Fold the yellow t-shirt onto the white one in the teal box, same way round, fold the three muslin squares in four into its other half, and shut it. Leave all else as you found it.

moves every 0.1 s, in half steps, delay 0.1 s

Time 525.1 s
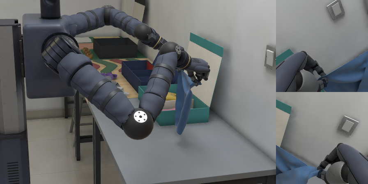C518 R561614636517590539589469533000t512540625i517552626m506545563r490543556l478542551e504621546 L548614682533594489406531486000t515459622i517446624m507455563r490457556l478458551e467569753

hold
hold
hold
hold
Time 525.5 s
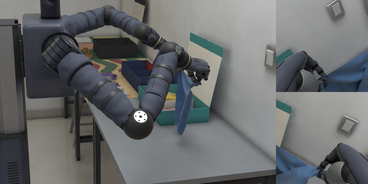C518 R561614636517590539589469533000t512540625i517552626m506545563r490543556l478542551e504621546 L548614682533594489406531486000t515459622i517446624m507455563r490457556l478458551e467569753

hold
hold
hold
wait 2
R498500501493494488500
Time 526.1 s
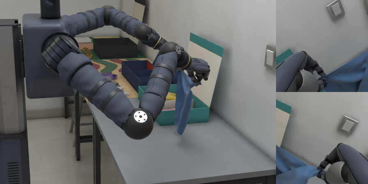C518 R561613636517590539589469533000t512540625i517552626m506545563r490543556l478542551e504621546 L548614682533594489406531486000t515459622i517446624m507455563r490457556l478458551e467569753

R495500503489488474500
R494500505487486467500
R494500505487488467500
R494502505487488467500
